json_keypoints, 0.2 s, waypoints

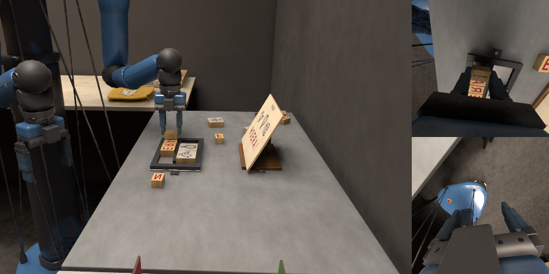R 255 -240 62, 0 0 -100, 0 -100 0, 94. L 331 158 56, 0 0 -100, 87 49 0, 41. Base. Camera 984 -697 439, -49 80 -35, 85 52 1
{"right": {"points": [254.9, -240.0, 182.3, 254.8, -183.1, 62.2, 254.9, -297.1, 62.3]}, "left": {"points": [330.8, 158.0, 175.8, 357.1, 172.6, 55.7, 304.2, 142.7, 55.9]}, "base": [0.0, 0.0, 0.000]}

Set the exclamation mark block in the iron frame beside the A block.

{"right": {"points": [254.9, -239.9, 182.3, 254.8, -183.0, 62.3, 254.9, -297.0, 62.4]}, "left": {"points": [331.6, 157.7, 166.3, 353.5, 169.6, 46.3, 309.7, 145.0, 46.3]}}
